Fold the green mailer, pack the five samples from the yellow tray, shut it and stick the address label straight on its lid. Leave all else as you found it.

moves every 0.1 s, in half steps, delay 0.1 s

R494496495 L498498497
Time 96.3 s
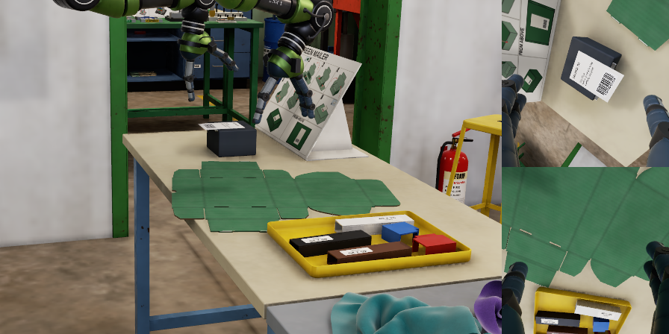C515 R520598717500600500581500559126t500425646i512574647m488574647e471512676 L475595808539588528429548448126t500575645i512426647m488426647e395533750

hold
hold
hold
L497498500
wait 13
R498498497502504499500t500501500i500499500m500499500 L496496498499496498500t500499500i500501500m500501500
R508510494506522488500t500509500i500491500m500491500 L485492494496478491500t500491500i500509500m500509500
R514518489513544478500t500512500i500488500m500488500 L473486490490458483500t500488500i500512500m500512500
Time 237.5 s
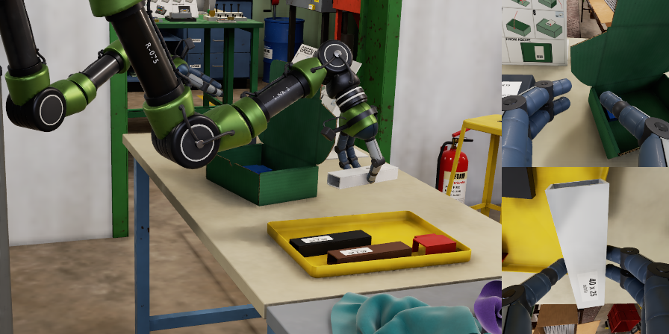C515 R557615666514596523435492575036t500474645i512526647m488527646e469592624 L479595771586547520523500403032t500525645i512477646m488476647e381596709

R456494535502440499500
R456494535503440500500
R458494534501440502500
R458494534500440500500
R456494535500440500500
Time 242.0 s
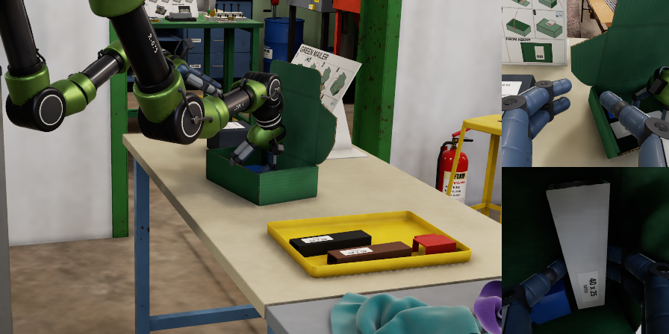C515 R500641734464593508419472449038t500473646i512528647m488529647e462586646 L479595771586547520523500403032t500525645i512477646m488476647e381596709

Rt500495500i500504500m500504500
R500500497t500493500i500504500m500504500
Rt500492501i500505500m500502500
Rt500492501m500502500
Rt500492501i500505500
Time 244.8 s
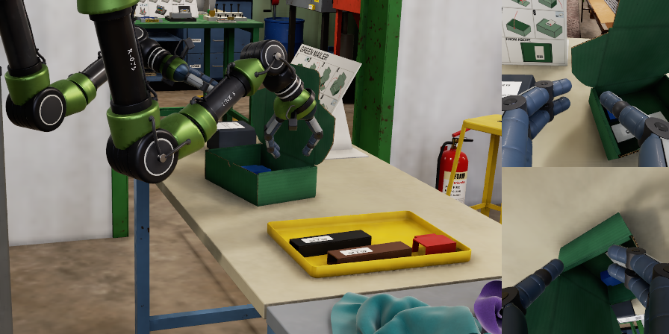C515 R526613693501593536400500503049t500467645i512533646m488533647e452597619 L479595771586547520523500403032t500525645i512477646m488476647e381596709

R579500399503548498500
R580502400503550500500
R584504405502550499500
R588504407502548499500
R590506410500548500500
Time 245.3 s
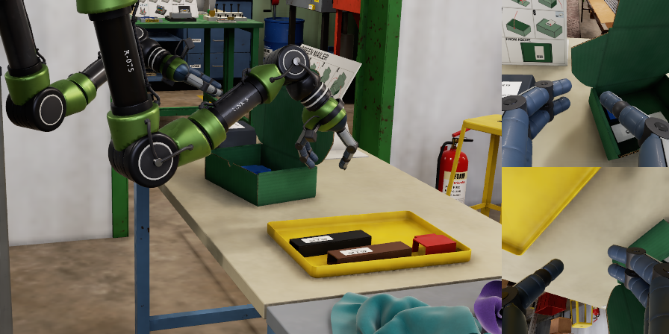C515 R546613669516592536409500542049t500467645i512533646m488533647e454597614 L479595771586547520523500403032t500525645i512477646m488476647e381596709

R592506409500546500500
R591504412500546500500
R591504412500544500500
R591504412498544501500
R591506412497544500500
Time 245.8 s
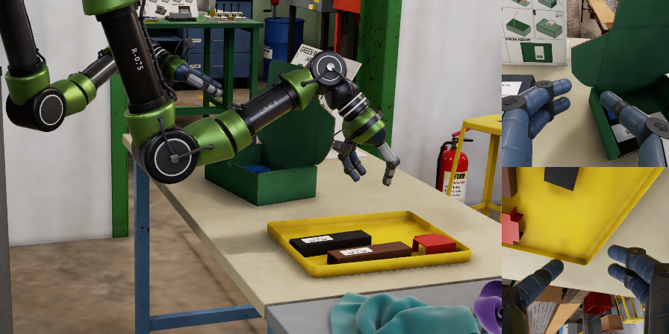C515 R567615649527592529429498570049t500467645i512533646m488533647e465594615 L479595771586547520523500403032t500525645i512477646m488476647e381596709

R591506412496542501500
R591506412497542502500
R591504412497540502500
R588502417495538504500
R559500441497526502500
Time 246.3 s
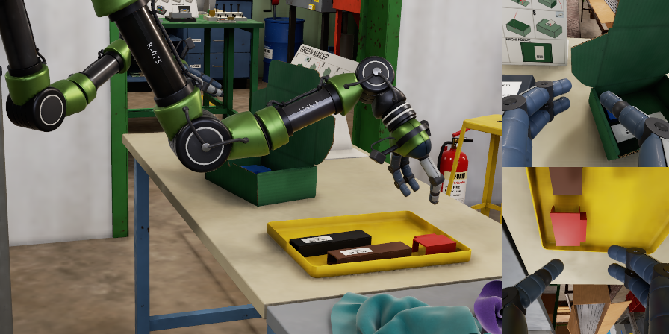C515 R588616630532593517454499589049t500467645i512533646m488533647e481588615 L479595771586547520523500403032t500525645i512477646m488476647e381596709

R527498470
hold
R497498500499502498500
hold
hold
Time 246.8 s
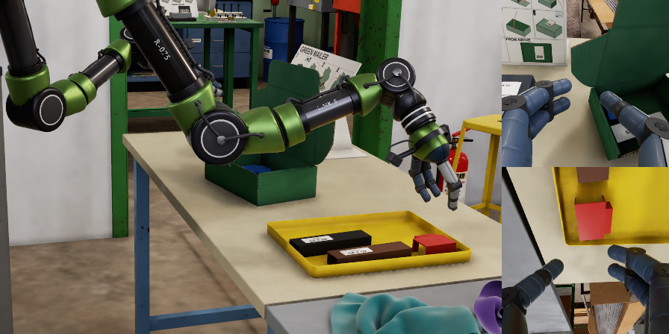C515 R591616626533593515460500592049t500467645i512533646m488533647e485586615 L479595771586547520523500403032t500525645i512477646m488476647e381596709

Rt500506500i500508500m500507500
Ri500508501m500508501
Ri500508500m500508500
Ri500508500m500508500
Ri500508500m500508500
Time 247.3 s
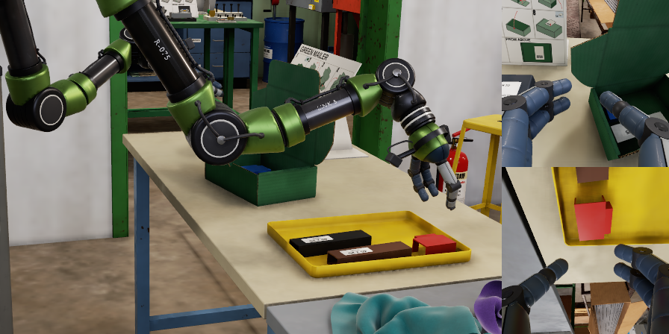C515 R591617626533593514460500592052t500473645i512542647m488541647e485586615 L479595771586547520523500403032t500525645i512477646m488476647e381596709

Ri500508500m500508500
Ri500509499m500509499
Ri500509499m500509499
Rm500508499
Ri500504500m500505500
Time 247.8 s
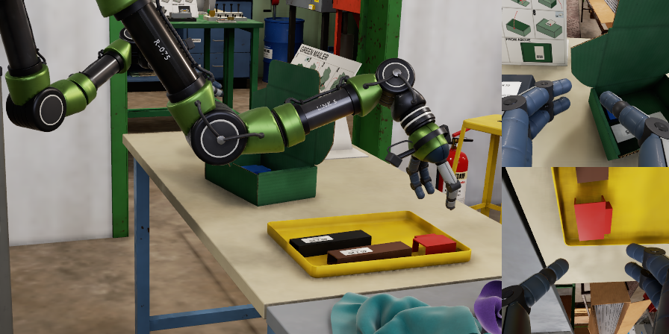C515 R591617626533593514460500592064t500473645i512554646m488553647e485586615 L479595771586547520523500403032t500525645i512477646m488476647e381596709

Ri500503500m500504500
Ri500503500m500503500
hold
R499504498i500502500
R497534500
R497568500
R494590499
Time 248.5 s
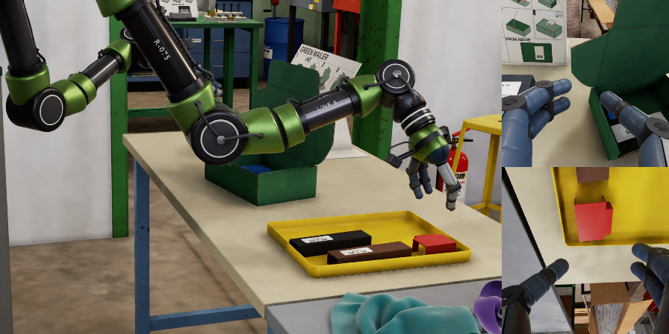C515 R592618626533593514460500592069t500473645i512558646m488558646e484586615 L479595771586547520523500403032t500525645i512477646m488476647e381596709

R497588500
R497574500
R497556500
R496538498
R496528498
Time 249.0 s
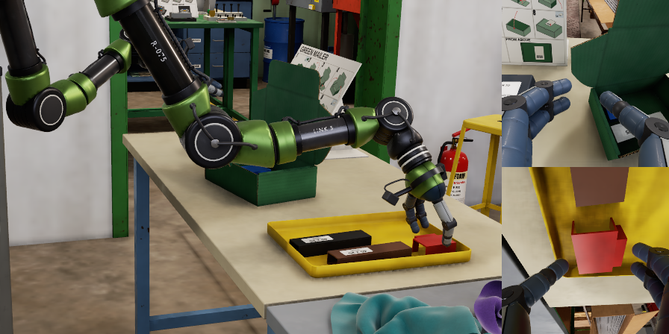C515 R591636626532594514460500592069t500473645i512559646m488558646e482587614 L479595771586547520523500403032t500525645i512477646m488476647e381596709

hold
R497506500
Rt500498501
Rt500497501
Rt500496502
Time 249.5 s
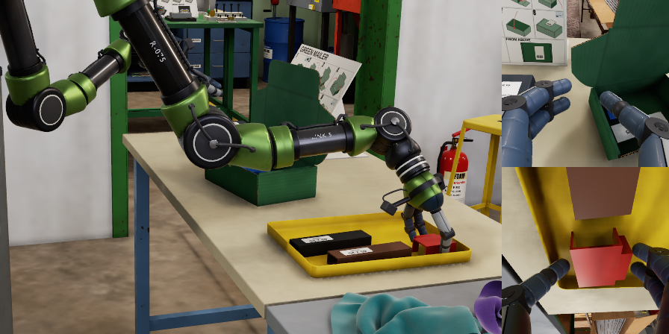C515 R591640626533593514460500592068t500474645i512559646m488558646e481588614 L479595771586547520523500403032t500525645i512477646m488476647e381596709

Rt500504501
Rt500507500
Rt500512497
hold
hold
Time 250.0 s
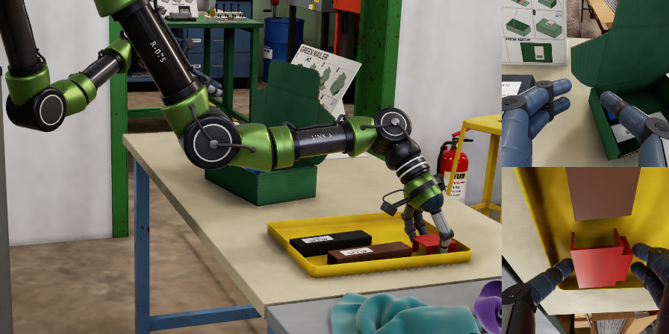C515 R591640626533593514460500592058t500483644i512559646m488558646e481588614 L479595771586547520523500403032t500525645i512477646m488476647e381596709

hold
hold
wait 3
Rt500506500
Rt500508498
Rt500508498
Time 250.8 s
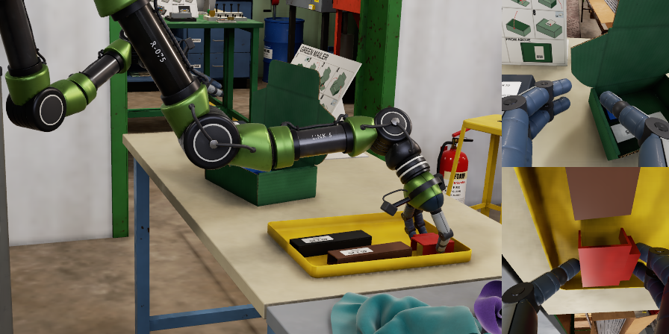C515 R591640626533593514460500592054t500488643i512559646m488559646e482588614 L479595771586547520523500403032t500525645i512477646m488476647e381596709

Rt500509497
Rt500510496i500499501m500498501
Rt500510495i500497502m500495502
Rt500510495
Rt500510495i500493502m500492502
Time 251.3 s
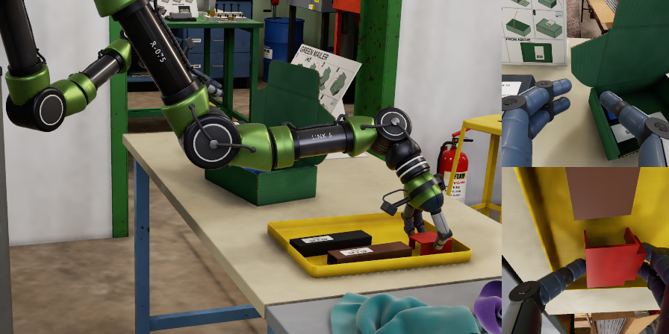C515 R591640626533593514460500592052t500494641i512564646m488564646e481588614 L479595771586547520523500403032t500525645i512477646m488476647e381596709

Ri500491502m500491502
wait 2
R499480498
R499458498
R500432500
R497416502
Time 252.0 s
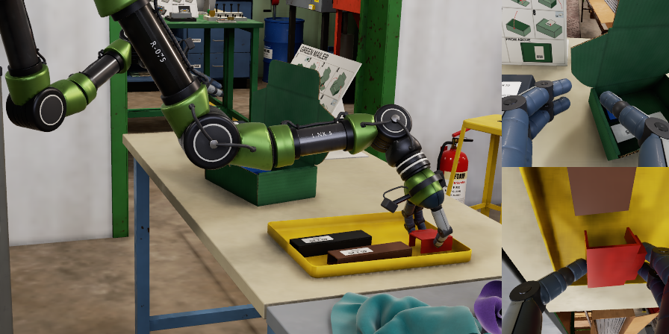C515 R591637626533593514460500592052t500495641i512563646m488564646e482588614 L479595771586547520523500403032t500525645i512477646m488476647e381596709

R486408511
R472412523
R452430543500498500500
R435450561500496500500
R420470577500494500500
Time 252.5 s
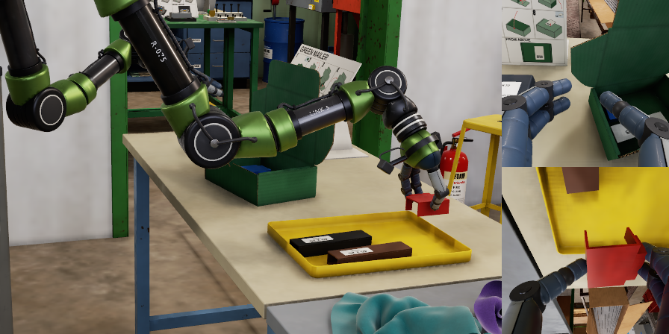C515 R587619630533593515460500592052t500495641i512563646m488564646e481588616 L479595771586547520523500403032t500525645i512477646m488476647e381596709

R410484587
R404490592501494502500
R401492594500494503500
R401492594501494502500
R401494594500494500500
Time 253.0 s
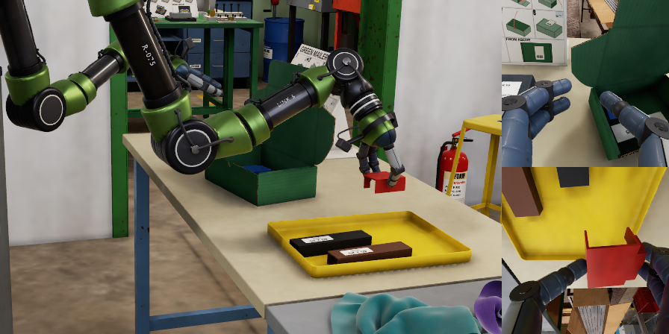C515 R568615649532593516456500590052t500495641i512563646m488564646e469592620 L479595771586547520523500403032t500525645i512477646m488476647e381596709

R402494593500494500500
R402494593500494500500
R406494595501494502500
R409496595501494502500
R417498597
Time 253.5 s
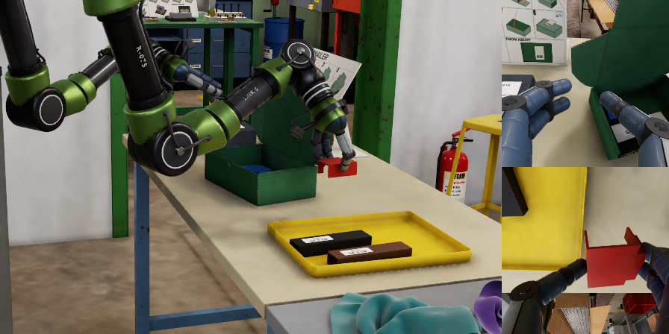C515 R547614670532593517453501588052t500495641i512563646m488564646e460594623 L479595771586547520523500403032t500525645i512477646m488476647e381596709

R424500599501496502500
R434504602501496502500
R439506603
R445506603501496502500
R445506603
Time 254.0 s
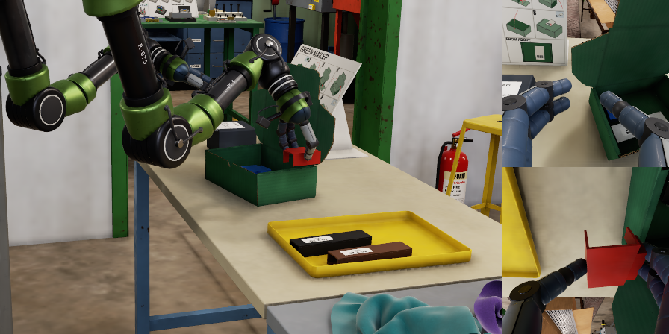C515 R531614692531593518450500587052t500495641i512563646m488564646e457593631 L479595771586547520523500403032t500525645i512477646m488476647e381596709

R445506603500496500500
R445506603500496500500
R445506603
R447506597501496502500
R463504568
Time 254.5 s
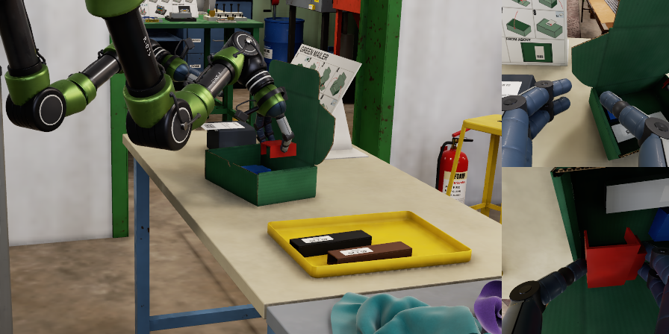C515 R517616718531593518448501585052t500495641i512563646m488564646e457586648 L479595771586547520523500403032t500525645i512477646m488476647e381596709

hold
hold
hold
hold
hold
